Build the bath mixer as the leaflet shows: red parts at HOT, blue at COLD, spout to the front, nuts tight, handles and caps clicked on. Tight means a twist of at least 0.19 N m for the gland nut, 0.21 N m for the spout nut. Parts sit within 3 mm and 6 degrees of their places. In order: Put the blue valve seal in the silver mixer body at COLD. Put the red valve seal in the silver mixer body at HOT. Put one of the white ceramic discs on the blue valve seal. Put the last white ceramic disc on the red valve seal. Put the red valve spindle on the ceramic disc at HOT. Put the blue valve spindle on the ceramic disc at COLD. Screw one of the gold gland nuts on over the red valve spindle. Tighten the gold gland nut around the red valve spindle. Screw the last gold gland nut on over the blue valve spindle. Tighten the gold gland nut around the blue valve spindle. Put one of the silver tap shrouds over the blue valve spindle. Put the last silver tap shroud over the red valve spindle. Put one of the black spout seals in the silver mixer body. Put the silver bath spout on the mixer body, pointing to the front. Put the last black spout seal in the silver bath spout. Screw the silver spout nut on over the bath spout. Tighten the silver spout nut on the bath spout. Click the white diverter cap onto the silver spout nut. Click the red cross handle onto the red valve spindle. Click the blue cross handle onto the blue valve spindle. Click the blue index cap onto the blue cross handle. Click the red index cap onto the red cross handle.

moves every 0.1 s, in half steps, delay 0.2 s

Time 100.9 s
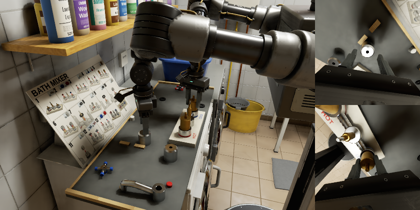C528 R540618477500600500427500569037e548523532 L490619436500600500480500598061e503523382

R500500500500532500514
R500500500500506500509
hold
hold
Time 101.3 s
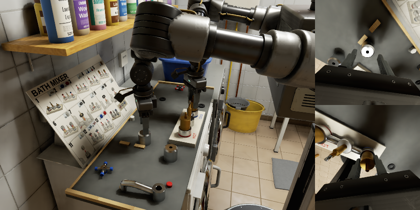C528 R540618477500600500465500594037e548525532 L490619436500600500480500598061e502523382

R500500500500492500500
R500500500500452500500e501490496
R500500500500406500500
R503500500500378500500
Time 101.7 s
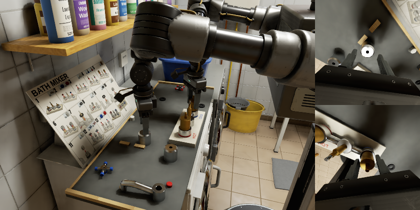C528 R540618477500600500461500592046e548525532 L490619436500600500480500598061e502523382

R503500500500374500500e501482496
R500500500500372500500
R500498500500374500500
R500500500500374500500
